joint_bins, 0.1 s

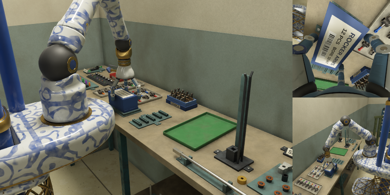R joints -31 42 5 104 -5 33 40, 437 274 70, 0 2 -100, 100 -2 0, 123, tips 0 -69 147, 60 35 146, -60 34 147. Torso joints 523. Base. Camera -173 -809 539, 52 77 -37, 82 -57 -4

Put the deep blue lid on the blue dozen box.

128 124 128 128 128 131 128 219 128 128 128 128 128 128 128 128 128 128 128 128 128
